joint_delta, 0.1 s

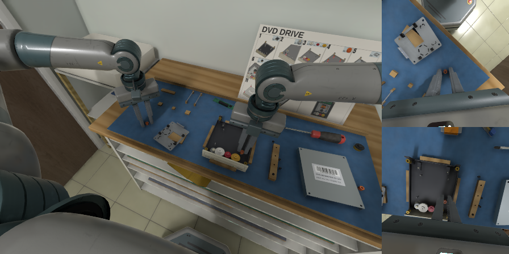R joints 97 19 -98 118 -87 81 -81, 469 -12 42, 0 0 -100, -1 -100 0, 11. L joints 104 68 -109 129 -91 82 -70, 454 355 30, 0 0 -100, -76 65 0, 24. Torso joints 590. Camera 126 32 511, 59 25 -77, 39 -92 0

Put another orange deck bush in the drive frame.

R494499495500491496501490 L498500500499499499500476
